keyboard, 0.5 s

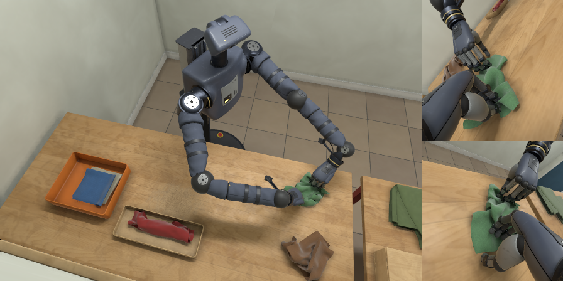R 344 1201 426, 0 100 0, 88 0 47, 43, tips 15 18 124, 21 75 126, 4 76 126, -13 76 122, -28 80 110. L 476 1201 519, -9 99 -9, 74 13 66, 0, tips 15 -35 126, 23 -50 125, 3 -49 127, -13 -47 122, -28 -49 109. Base. Camera 1219, -1 85 53, 100 1 0

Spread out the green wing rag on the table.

R> d3 r3 s4 i1 q11 x2 thumb 1 0 0 ring 0 -1 0 little 0 -2 -1
